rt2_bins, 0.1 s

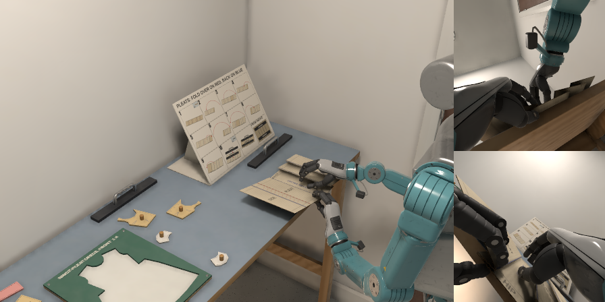R 544 -97 26, 66 26 -71, 66 26 71, 22, tips 15 29 124, 21 65 125, 4 66 125. L 477 -58 0, 86 -50 -10, -9 5 -99, 11, tips 16 -39 124, 25 -63 125, 4 -67 125. Base. Camera -129 1274 1056, 50 -69 -52, -81 -59 0

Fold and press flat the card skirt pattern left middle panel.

0 128 128 128 128 128 128 140 128 128 128 128 128 128 128 128 128 128 127 128 128 128 128 225 128 128 128 128 128 128 128 128 128 128 128 128
